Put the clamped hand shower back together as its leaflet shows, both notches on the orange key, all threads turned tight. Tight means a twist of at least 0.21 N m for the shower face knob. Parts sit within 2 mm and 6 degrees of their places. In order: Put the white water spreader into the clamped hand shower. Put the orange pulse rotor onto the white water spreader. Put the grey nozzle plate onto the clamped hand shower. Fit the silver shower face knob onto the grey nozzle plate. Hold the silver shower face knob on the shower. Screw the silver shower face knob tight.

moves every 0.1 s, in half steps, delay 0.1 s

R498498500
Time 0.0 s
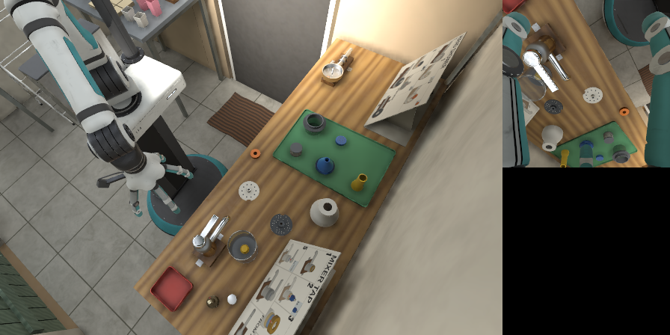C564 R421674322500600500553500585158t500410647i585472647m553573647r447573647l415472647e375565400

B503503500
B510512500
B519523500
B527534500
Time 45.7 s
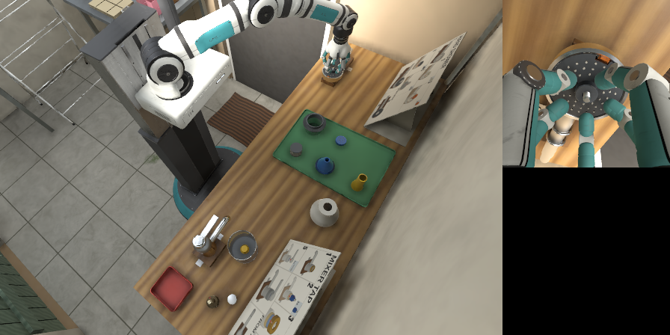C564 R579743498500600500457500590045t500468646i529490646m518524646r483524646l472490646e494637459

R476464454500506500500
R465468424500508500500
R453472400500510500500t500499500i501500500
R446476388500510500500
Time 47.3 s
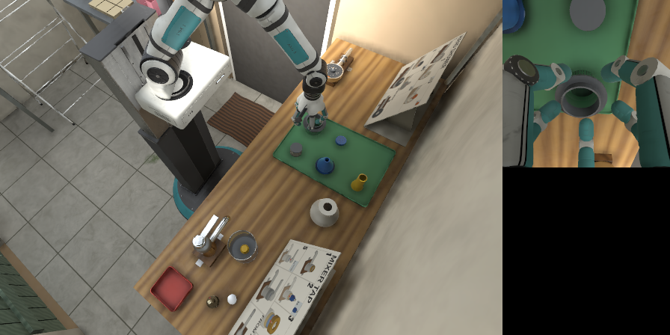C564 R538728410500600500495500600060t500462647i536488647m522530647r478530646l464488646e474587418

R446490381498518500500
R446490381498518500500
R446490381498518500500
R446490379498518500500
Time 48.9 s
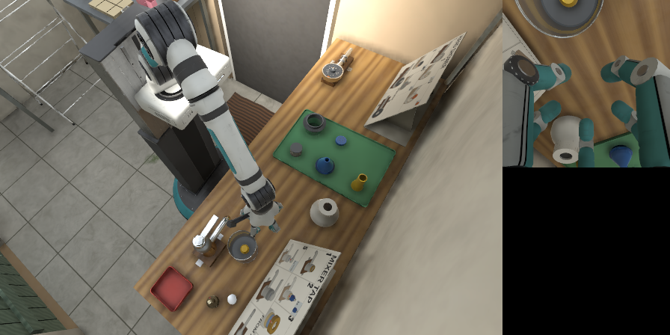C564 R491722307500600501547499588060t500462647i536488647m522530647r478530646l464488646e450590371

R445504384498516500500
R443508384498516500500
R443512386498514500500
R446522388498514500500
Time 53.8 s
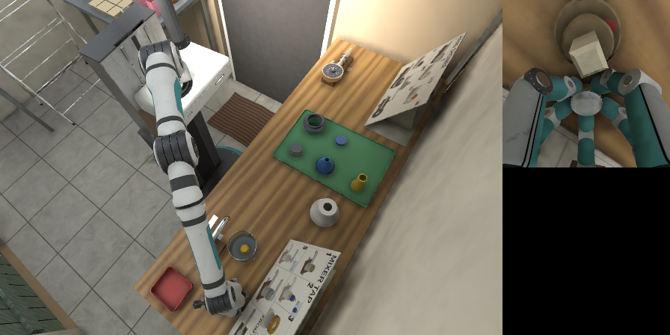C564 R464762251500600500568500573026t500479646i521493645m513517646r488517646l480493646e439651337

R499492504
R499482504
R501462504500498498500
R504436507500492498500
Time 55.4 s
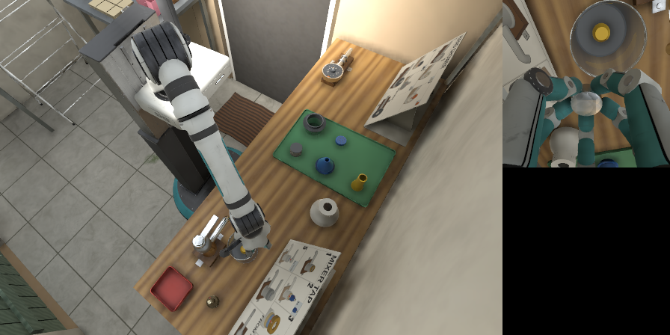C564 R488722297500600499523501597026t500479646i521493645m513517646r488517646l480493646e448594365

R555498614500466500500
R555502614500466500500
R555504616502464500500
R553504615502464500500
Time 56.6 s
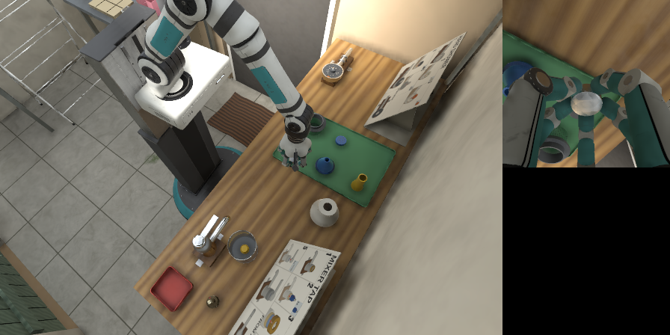C564 R523726372499600499445501584026t500479646i521493645m513517646r488517646l480493646e466584399

R547510614501464498500
R545510615501464498500
R545508617502464500500
R547508616502464500500
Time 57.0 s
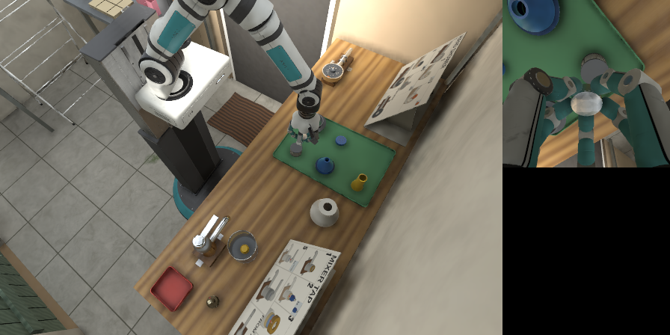C564 R534729397500600499424501565026t500479646i521493645m513517646r488517646l480493646e472586410

R547506616502464500500
R547504616502466500500
R547502616502466500500
R547502614502468500500
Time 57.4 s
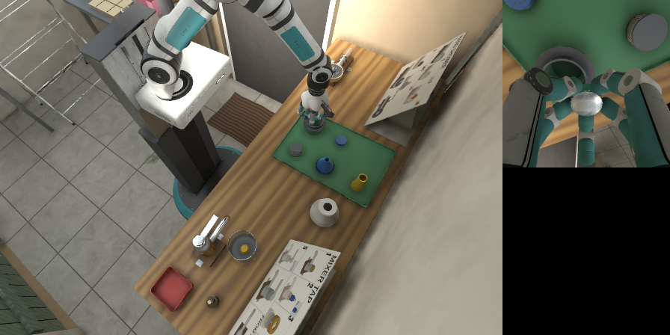C564 R545731422500600499410500543026t500479646i521493645m513517646r488517646l480493646e478591423

R547502614502468500500
R547502614502468500500i490505495m493489494r506489494l510504495
R549502616501470498500
R549502616501472498500
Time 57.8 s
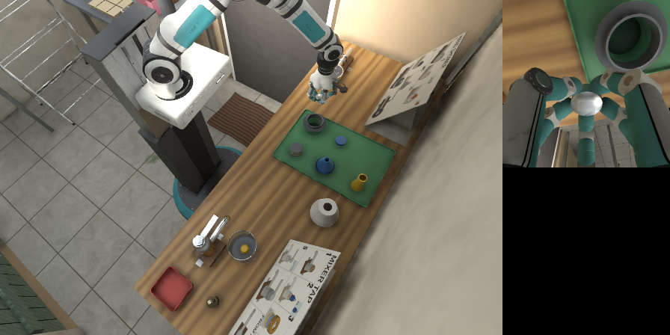C564 R556732447499600499402499519026t500479646i521493645m513517646r488517646l480493646e484598435

R549502616502472500500
R549504616502474500500
R548506612501476498500
R545506608501478498500
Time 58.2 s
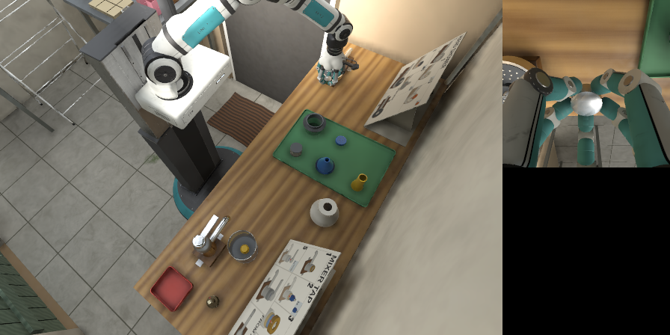C564 R568733472500600500400500499026t500479646i521493645m512517646r487516646l480493646e489610447

R541508599502480500500
R533510583500484500500
R523510558500490498500
R512510534501494498500
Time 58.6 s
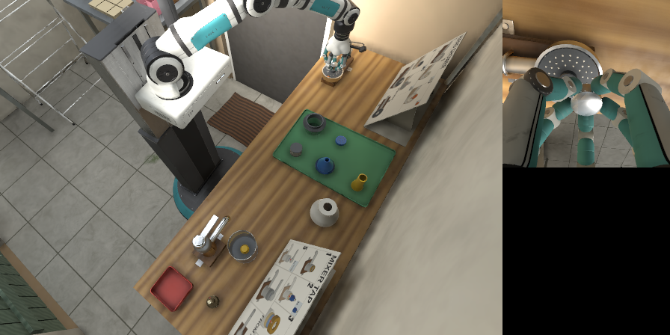C564 R577735494499600499401499484026t500479646i521493645m512517646r487516646l480493646e493628457

R506508515
hold
hold
hold
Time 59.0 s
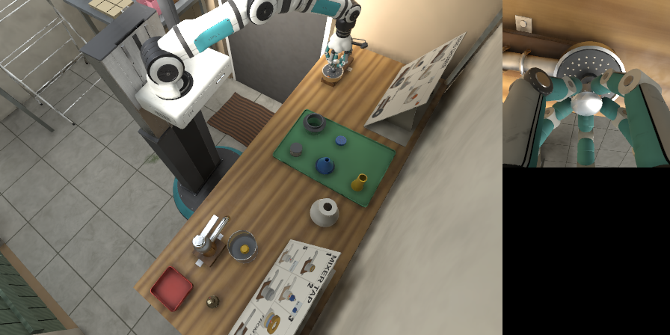C564 R580737499500600500402500481026t500479646i521493645m512517646r487516646l480493646e494634459

hold
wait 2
R495498497
hold
Ri490504495m494489494r507490494l510505495
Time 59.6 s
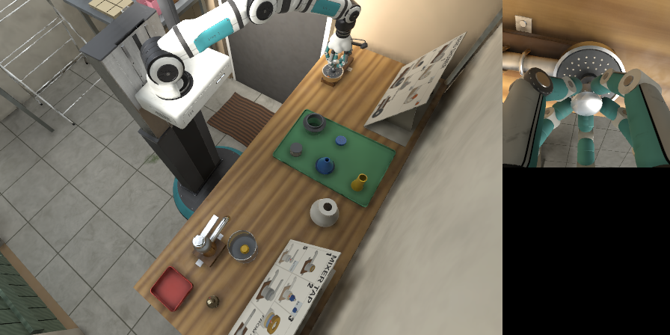C564 R579737499500600500402500481026t500479646i521493645m512517646r487516646l480493646e494634459

hold
hold
R493500498
R491502496
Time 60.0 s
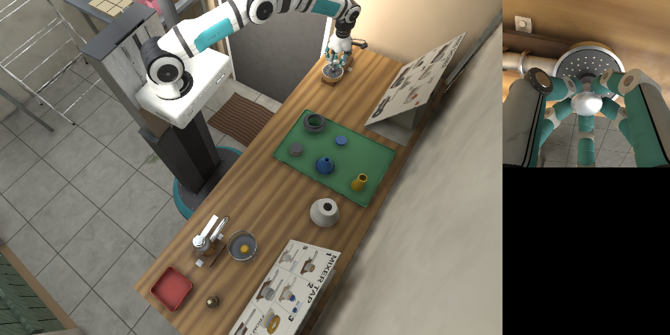C564 R579737498500600500402500481026t500479646i521493645m513517646r488517646l480494646e494634459

R491504496
R491506498
R494508499
R496510499
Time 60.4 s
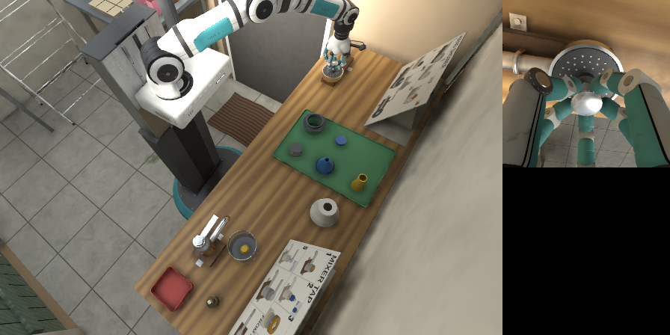C564 R578739498500600500402500481026t500479646i521493645m513517646r488517646l480494646e494633459

R498512499
R498514499
R496512499
R496508499
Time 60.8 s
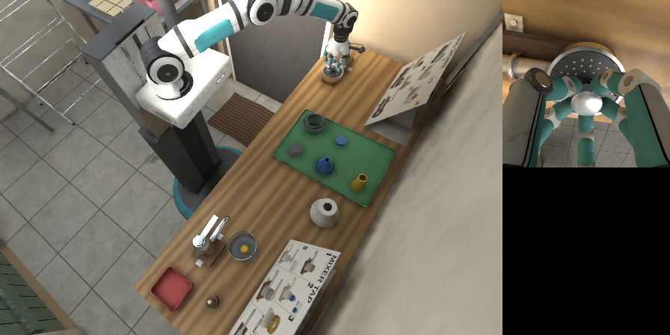C564 R578743498500600500402500481026t500479646i521493645m513517646r488517646l480494646e494635459

hold
hold
R498500499500544500500
R498500499500588500500
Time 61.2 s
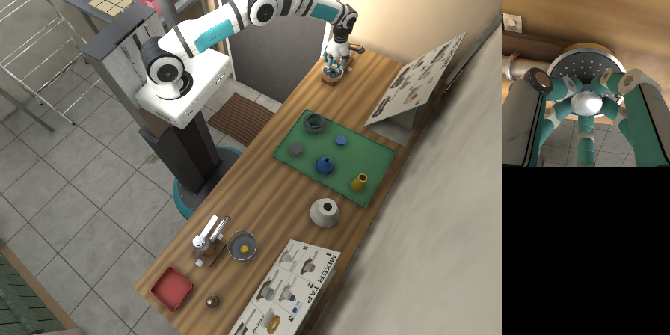C564 R578743498500600500401500485026t500479646i521493645m513517646r488517646l480494646e494636459

R498500499500604500500l511503495
R498500499500606500500
R498500499500606500500
R497500497500606500500
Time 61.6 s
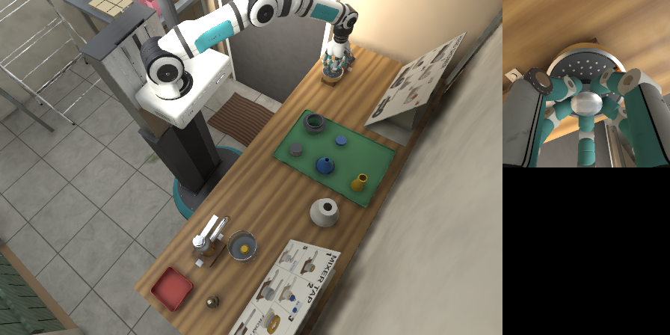C564 R578743498500600500418500557026t500479646i521493645m513517646r488517646l480493646e494637459

R495500497500608498500
R495500497500608498500
R495500497500606500500
R495500497500606500500
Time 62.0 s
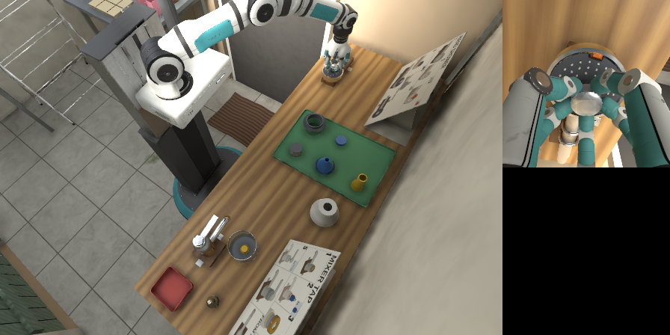C564 R578743498501600500483500599026t500479646i521493645m513517646r488517646l480493646e494636459

R495500497500606500500
R495500497500606500500
R495500497500606500500i490505495m492490494r506489494
R495500497500606500500
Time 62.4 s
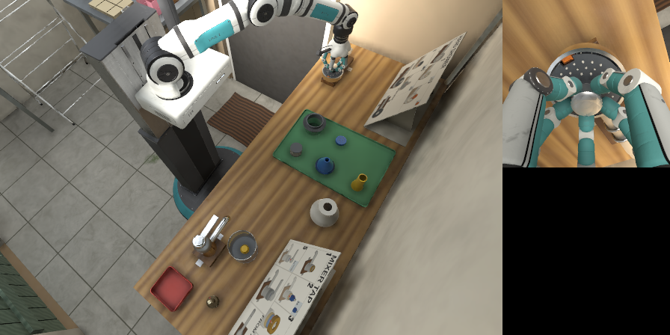C564 R578743498500600500558500581026t500479646i521493645m513517646r488517646l480493646e494636459

R495500497500606500500
R495500497500606500500
R496500499500606500500
R496500499500606500500
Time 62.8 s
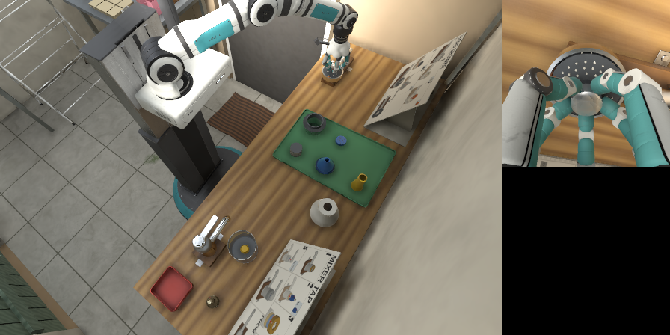C564 R578743498500600500599500516026t500479646i521493645m512517646r488517646l480493646e494636459

R496500499500606500500
R496500499500606500500
R496500499500606500500
R496500499500606500500
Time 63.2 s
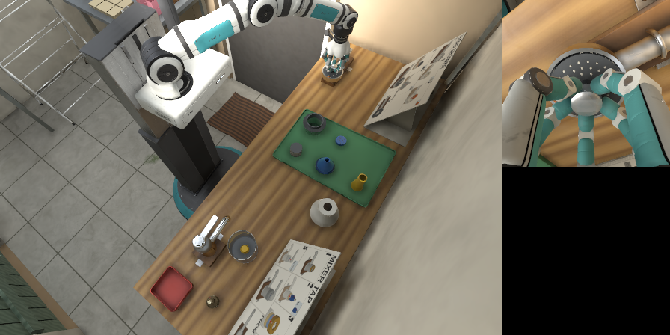C564 R578743498500600500581500442026t500479646i521493645m512517646r488517646l480493646e494636459

R496500499500606498500
R496500499500606498500
R496500499500606500500
R496500499502606500500
